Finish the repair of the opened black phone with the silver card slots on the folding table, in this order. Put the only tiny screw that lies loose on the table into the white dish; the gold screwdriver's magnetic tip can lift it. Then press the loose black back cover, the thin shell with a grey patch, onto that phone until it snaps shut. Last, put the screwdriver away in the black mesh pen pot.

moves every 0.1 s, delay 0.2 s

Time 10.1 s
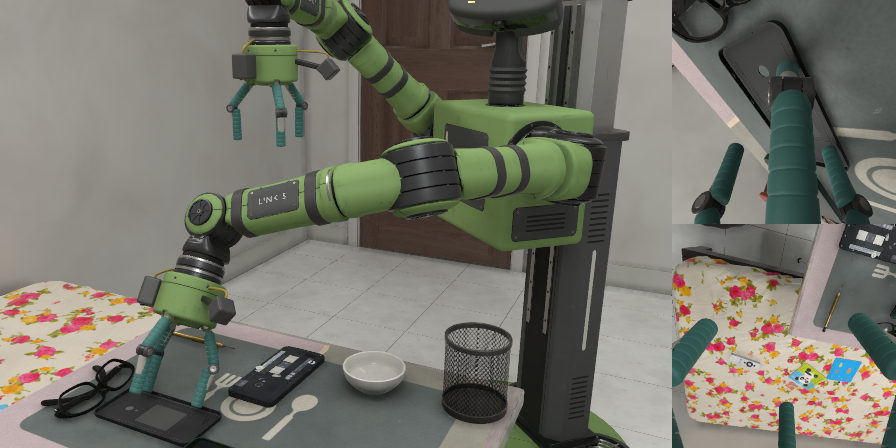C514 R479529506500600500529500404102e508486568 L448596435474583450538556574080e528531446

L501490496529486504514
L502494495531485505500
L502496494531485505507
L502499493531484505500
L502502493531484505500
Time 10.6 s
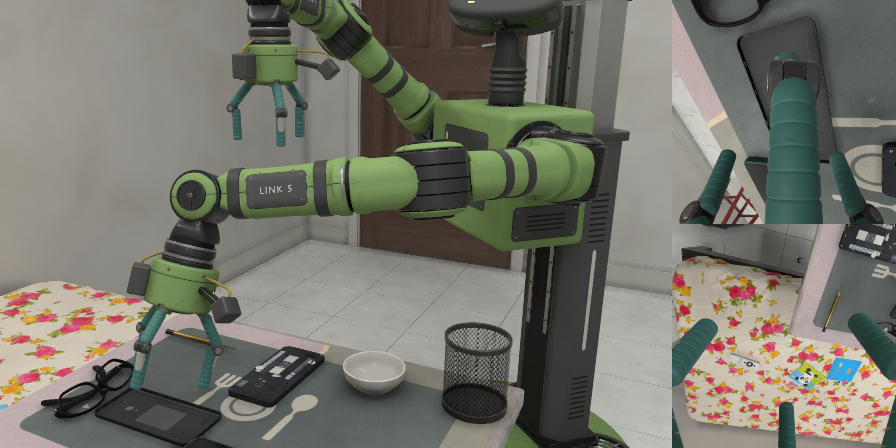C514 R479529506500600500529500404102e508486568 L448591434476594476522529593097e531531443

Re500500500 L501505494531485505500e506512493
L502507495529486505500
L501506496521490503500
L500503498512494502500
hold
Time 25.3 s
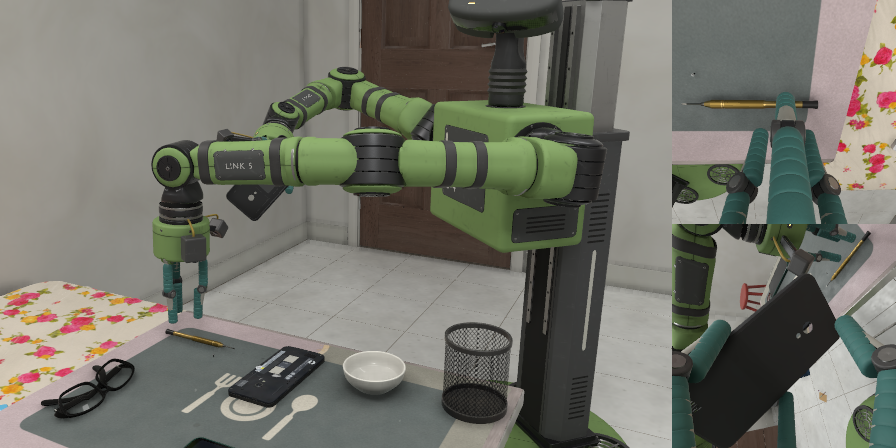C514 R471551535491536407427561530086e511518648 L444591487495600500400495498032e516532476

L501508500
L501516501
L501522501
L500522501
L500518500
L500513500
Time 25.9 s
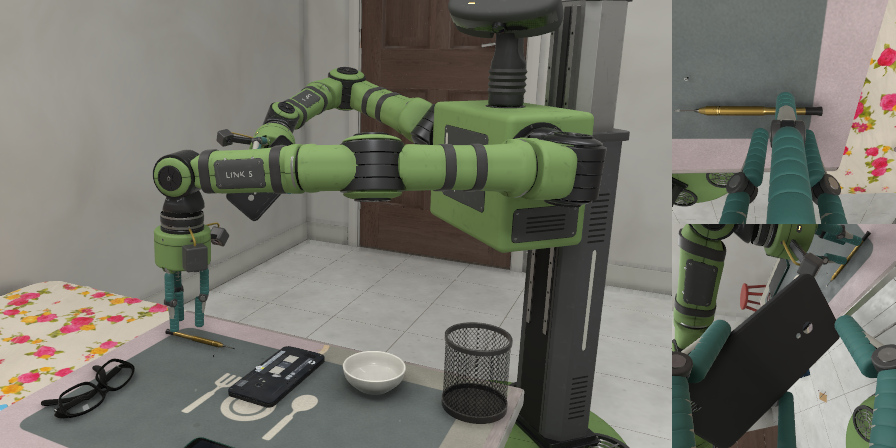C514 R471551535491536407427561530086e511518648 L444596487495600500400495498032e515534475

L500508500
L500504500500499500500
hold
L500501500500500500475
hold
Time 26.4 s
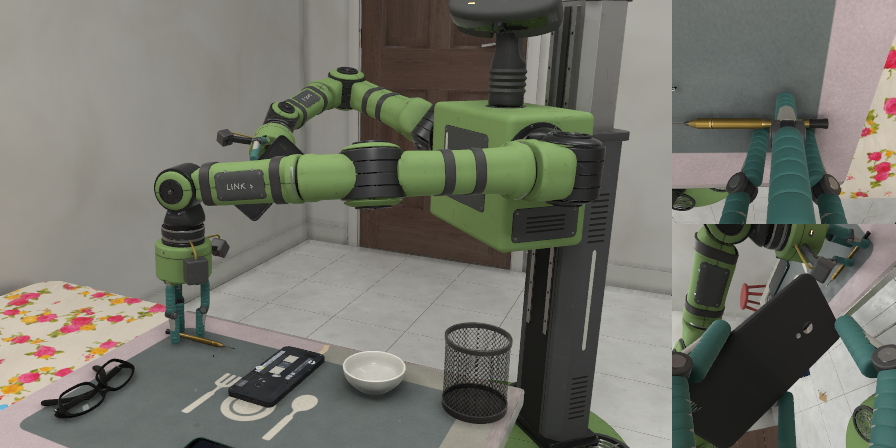C514 R471551535491536407427561530086e511518648 L444600487495600500400495497032e515536475

L500501501500500500500
hold
L500500500
hold
hold
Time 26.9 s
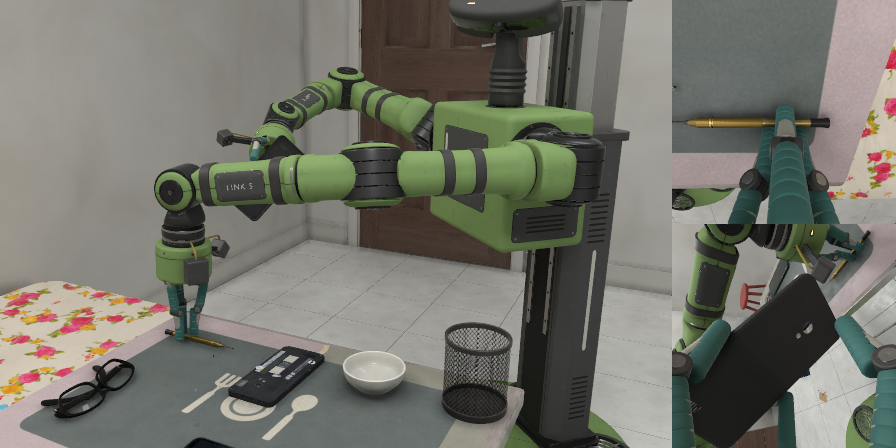C514 R471551535491536407427561530086e511518648 L444600487495600500400495497012e515536475

hold
L499490499503500506500e505484476
L499480498507501511500
L498470496510501517500
L498466495514501521500
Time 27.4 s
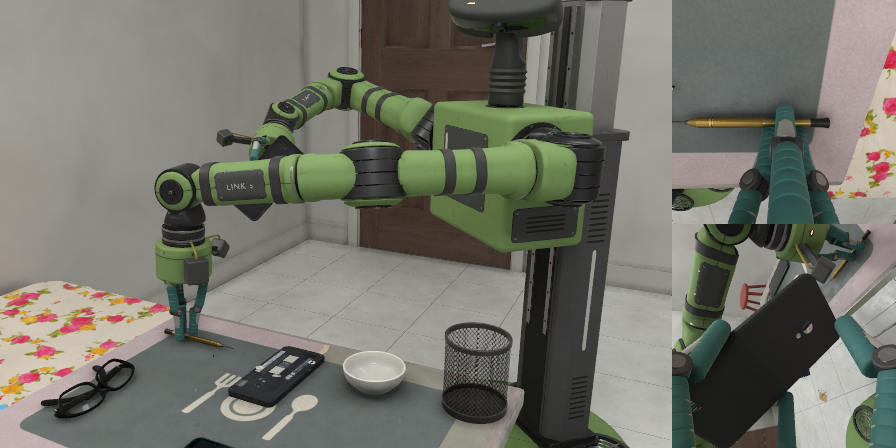C514 R471551535491536407427561530086e511518648 L444599487493600500400493497012e515536475

L496465494516501524500
L495468492517501526500
L495472490517501527500
L497479489517501527500
L498485489516501526500
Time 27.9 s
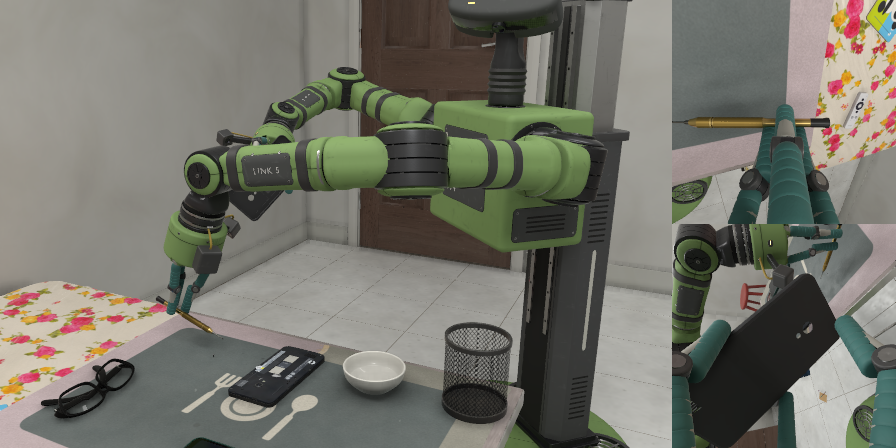C514 R471551535491536407427561530086e511518648 L442587484465592518406465494012e526527451

L501492491513501522500
L502496493509501516500
L502499496505501509500
hold
hold
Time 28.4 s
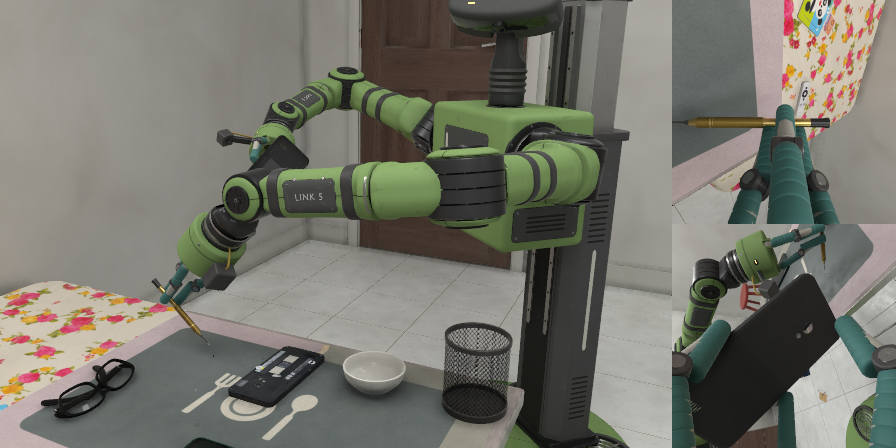C514 R471551535491536407427561530086e511518648 L442582481440573533421440487012e539531434

hold
hold
L501504500
L502507499e501501499
L503509499e503500498
L503508498
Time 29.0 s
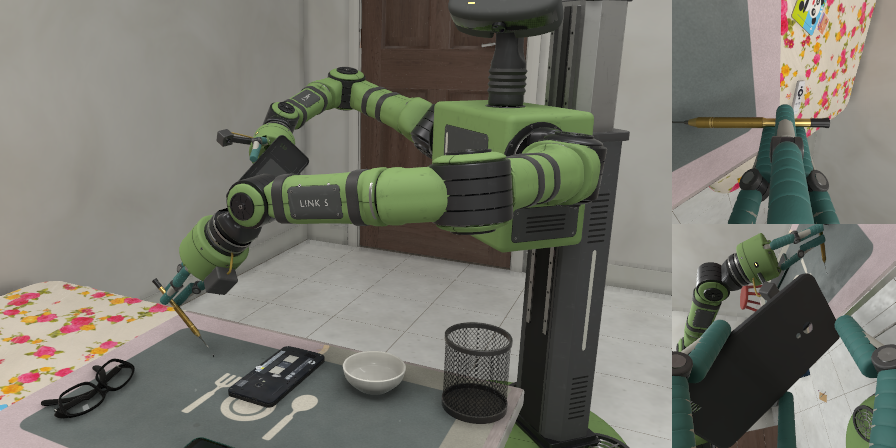C514 R471551535491536407427561530086e511518648 L442582480439571535422439487012e541532433

hold
L502502499
L502501499
L503501498
L503500498
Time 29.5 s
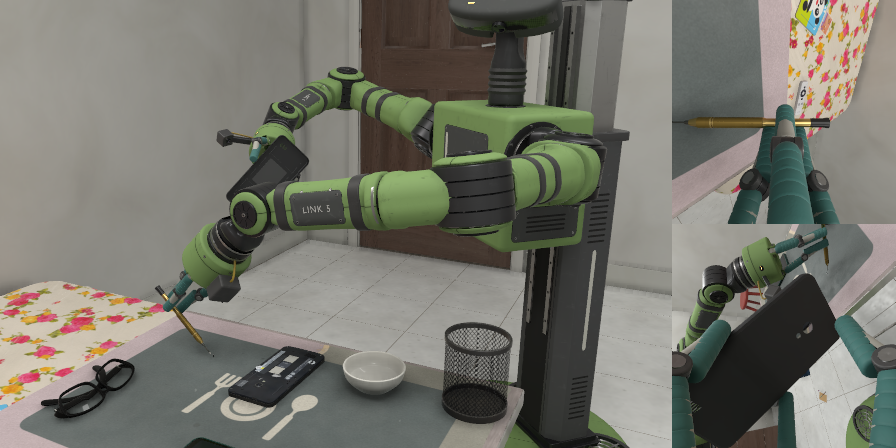C514 R471551535491536407427561530086e511518648 L443585480439571535422439487012e541533432

L504499498
L503498499
L503496499
L502493499
L501489499
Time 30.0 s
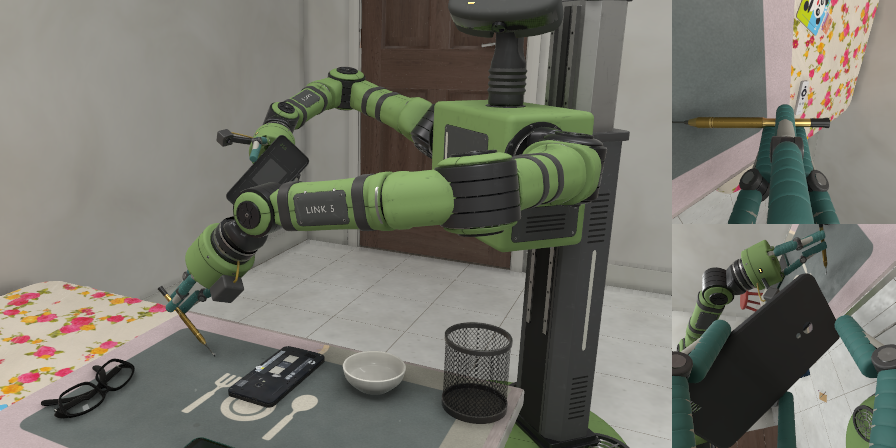C514 R471551535491536407427561530086e511518648 L444585479439571534422439487012e542532431

L500486500
L500486500
L500489500
L500494500
hold
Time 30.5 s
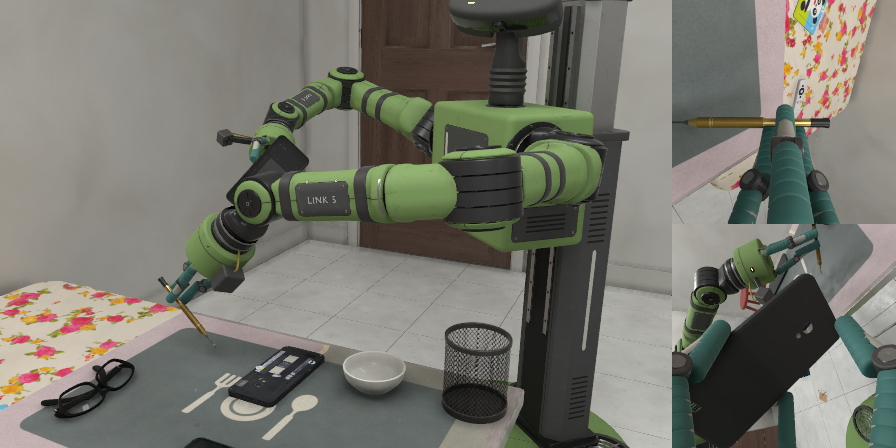C514 R471551535491536407427561530086e511518648 L445581479439571534422439487012e543531431

hold
hold
L516491496500504501500
L532483492500507500500
L549479487501511500500
L558482485501512500500e550498471
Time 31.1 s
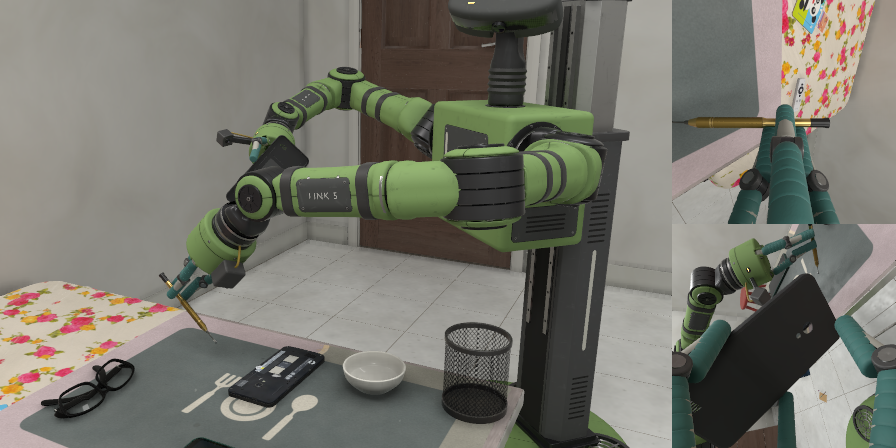C514 R471551535491536407427561530086e511518648 L446579479439571535422439488012e543530431

L562488483500513500500e555500472
L564493483500513500500
L564495483500513499500
L564497483500513499500
L564499482500513499500
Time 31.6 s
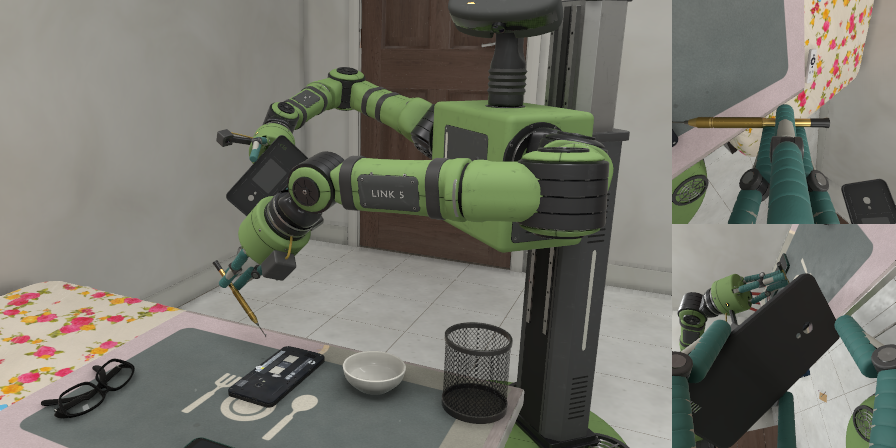C514 R471551535491536407427561530086e511518648 L468573473445570544421438500012e562530420

L565501482500513500500
L565503482500513500500
L563506483500513500500
L554509485500512499500
L542510489501510499500
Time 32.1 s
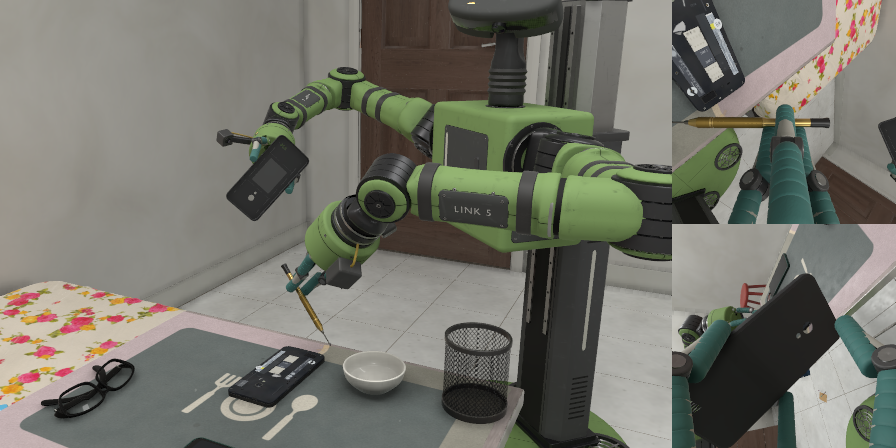C514 R471551535491536407427561530086e511518648 L493573466452571553422438513012e584534415

L526509493
hold
hold
hold
hold
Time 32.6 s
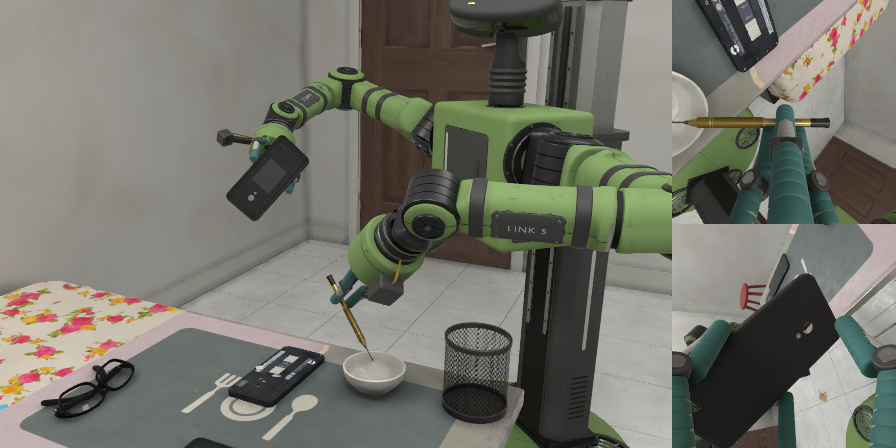C514 R471551535491536407427561530086e511518648 L506576462458570558424439520012e598536415

L501508500
L502516500
L502521500
L502519499
L501513499
L501508499
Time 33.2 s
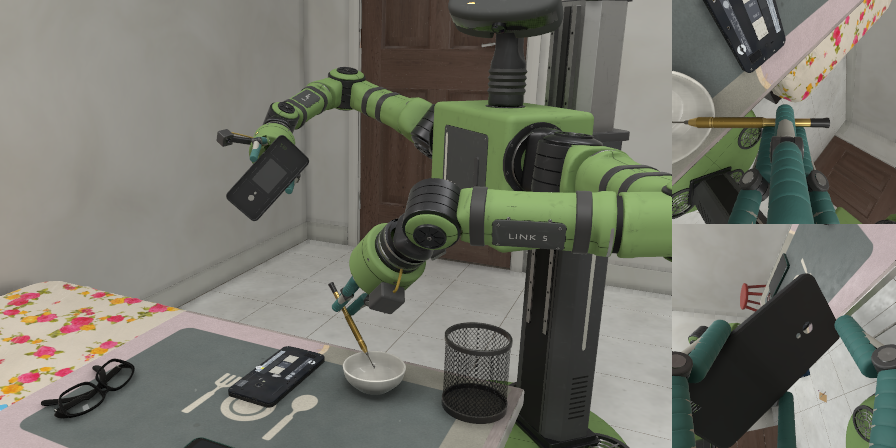C514 R471551535491536407427561530086e511518648 L507579463459570558424439520012e599537415

L500505500
hold
L499502502
L498500503
L497499504
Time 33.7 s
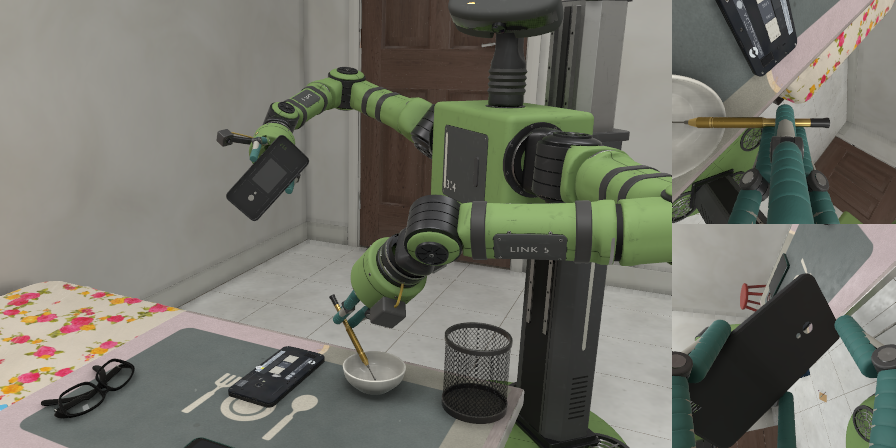C514 R471551535491536407427561530086e511518648 L507583462459570558424439520012e599538415

L497497504
L497492504
L497486504
L497480504
L498477503
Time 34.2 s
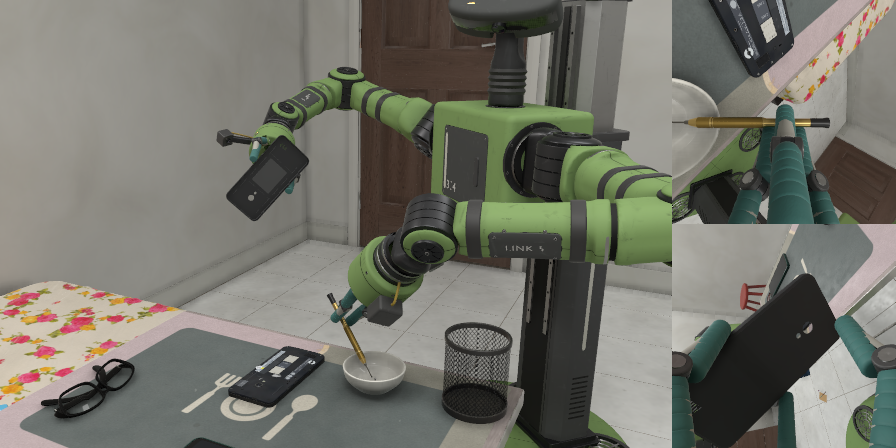C514 R471551535491536407427561530086e511518648 L506583464459570558424439520012e598537415

L499481502
hold
hold
hold
hold
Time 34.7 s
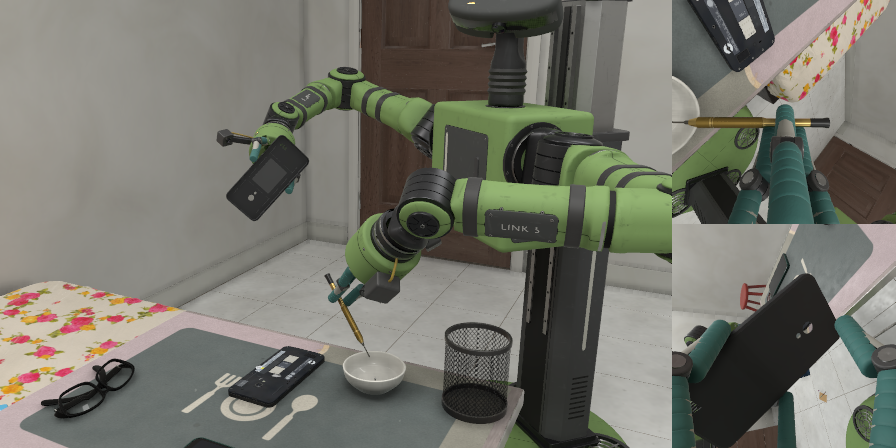C514 R471551535491536407427561530086e511518648 L505575465459571558424439520012e597536415

R503504479506492511500 L506482495502498502500
R506507458512483522500 L512464490505496505500
R509511439518474532500 L521449483507494507500
R511512431520471536500 L528447479509494508500
R511514431520470537500 L534450477509494508500
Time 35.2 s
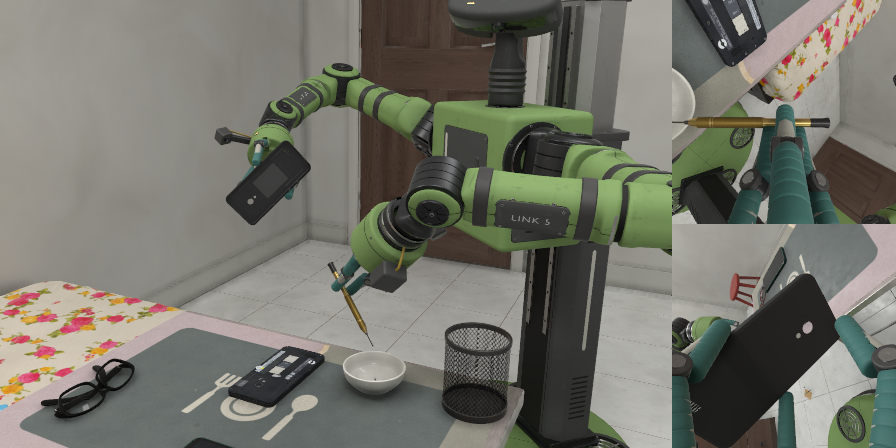C514 R472552529495541409418550527086e508516644 L507569463455568558425436517012e599536415

R510516431520470538500 L539455475509494508500
R509518431520470538500e484477439 L544462473509494508500e552517520
R509519431520470538500e493468405 L548470471509494508500e551521523
R508521432520471538500e502471402 L551480469510495507500e551525528
R507523432521471538500 L551489469509495507500e547524530
